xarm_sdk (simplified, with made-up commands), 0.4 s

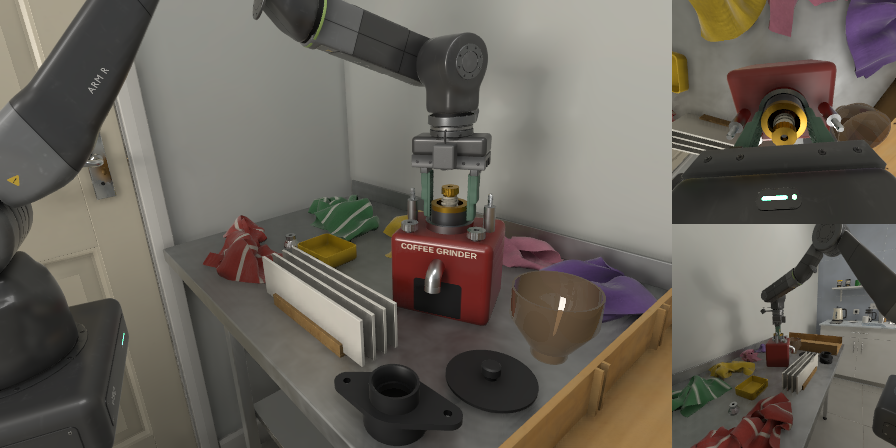R 695 -23 168, 0 0 -100, 64 -77 0, 58. Base. Camera 306 -564 396, 31 88 -35, 93 -36 -7
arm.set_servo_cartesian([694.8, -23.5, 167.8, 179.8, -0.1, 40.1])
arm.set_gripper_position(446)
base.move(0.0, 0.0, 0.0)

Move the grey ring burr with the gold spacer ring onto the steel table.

arm.set_servo_cartesian([695.1, -24.2, 209.7, 179.8, -0.1, 40.1])
arm.set_gripper_position(375)
base.move(0.1, 0.0, 0.0)
